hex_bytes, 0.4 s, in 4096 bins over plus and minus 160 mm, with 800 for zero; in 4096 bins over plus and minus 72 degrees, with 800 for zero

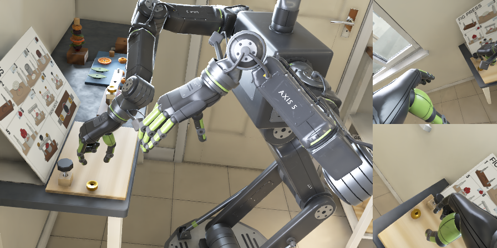R -150 726 862, -1 100 2, -95 0 -32, 26, tips 15 18 124, 15 75 125, 7 43 74, -10 40 66, -21 39 59. L 36 482 659, 0 100 0, 97 0 26, 96, tips 15 12 123, 21 -106 124, 4 -106 125, -13 -107 122, -28 -104 102. Base. Camera 806, 7 56 83, 99 -13 0

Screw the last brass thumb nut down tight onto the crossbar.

98687298C7FE8017B9BAA800800800800800800800800800800800800800800800800800800800800800000800800800800800800800800800800800800800800800800800800
